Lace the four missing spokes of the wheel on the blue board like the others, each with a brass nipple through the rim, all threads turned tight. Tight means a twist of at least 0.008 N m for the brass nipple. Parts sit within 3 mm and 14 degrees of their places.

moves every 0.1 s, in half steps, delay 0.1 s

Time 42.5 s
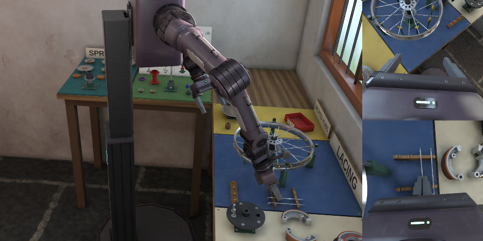C530 R596734523548585479494479402001e535610503 L541696619545576453427500431110e485647729

R498454503500498500500
R495426506500492500500
R489404507500484500500
R489392514500474500500
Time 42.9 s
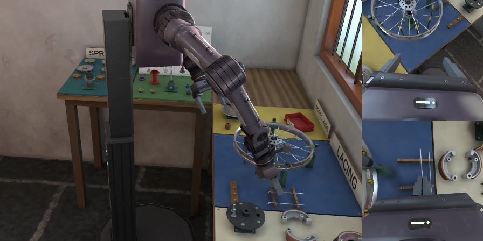C530 R595723524549585481499479402001e525602497 L541696619545576453427500431110e485647729

R486390522499462502500
R483408532498450503500
R481440541498440503500
R481466544498436503500e458492493
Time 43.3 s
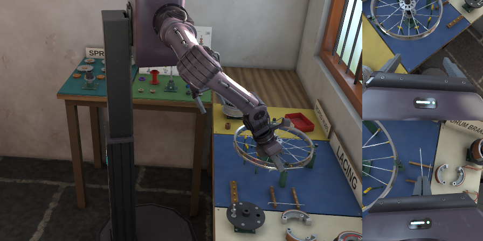C530 R592701530551586496530478407001e508595492 L541696619545576453427500431110e485647729

R480480545499434502500e469498494
R477486546499432502500
R476488544498434503500
R476488544498434503500
